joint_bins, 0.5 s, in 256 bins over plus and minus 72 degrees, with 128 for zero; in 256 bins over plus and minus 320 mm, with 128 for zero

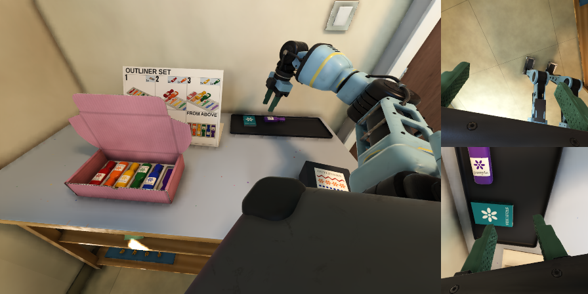R joints 134 89 -89 69 -88 91 109, 429 -708 125, 23 4 -97, -76 63 -15, 48. L joints 137 75 -79 129 -70 108 -123, 363 340 185, 0 0 -100, 0 -100 0, 110. Torso joints 343. Base. Head -52 40. Camera 188 -67 433, 48 -60 -64, -78 -62 0

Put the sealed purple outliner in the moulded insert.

118 109 128 70 139 123 111 111 128 128 128 128 128 128 128 255 128 128 128 128 128 128
